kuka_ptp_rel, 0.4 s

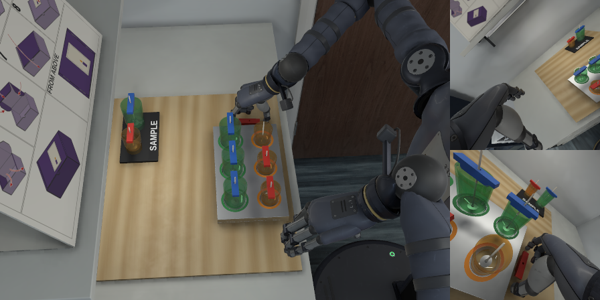R joints 47 87 -67 126 42 -53 63, 445 -373 26, -1 -1 -100, 99 -12 0, 52, tips 15 1 124, 15 92 126, 7 44 74, -10 41 66, -22 39 59. L joints 116 49 -70 129 -87 100 -104, 395 143 344, 0 0 -100, -100 9 0, 96, tips 15 12 123, 21 -106 124, 4 -106 125, -13 -107 122, -28 -104 102. Torso joints 686. Camera 595 517 1140, -5 -58 -81, -100 10 0

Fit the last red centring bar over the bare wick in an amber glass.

R: PTP_REL {A1 -0.08, A2 0.12, A3 -0.03, A4 0.06, A5 -0.27, A6 0.22, A7 0.22}
R: GRIP(40.0)
R: SET_thumb({thumb_x 0.1, thumb_y 11.2, thumb_z -0.7})
R: SET_index({index_x 0.0, index_y -9.2, index_z 0.0})
